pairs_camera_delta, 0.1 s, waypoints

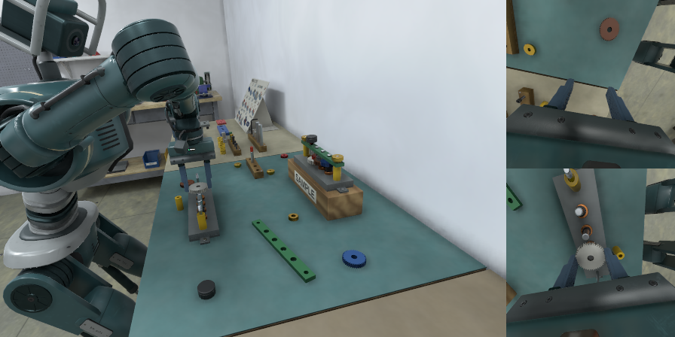R -147 43 739, 8 92 37, -97 15 -17, 48. L -235 -102 992, 8 92 37, -97 16 -17, 61. Base. Camera 384, -8 -92 -37

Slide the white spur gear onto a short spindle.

R: position x=+1 y=+8 z=+3 rotation rx=+0.0 ry=+0.0 rz=-0.1 grip=-9 | L: position x=+0 y=+0 z=+0 rotation rx=-0.1 ry=-0.2 rz=-0.3 | base forward=-1 left=-1 turn_left=+0.0
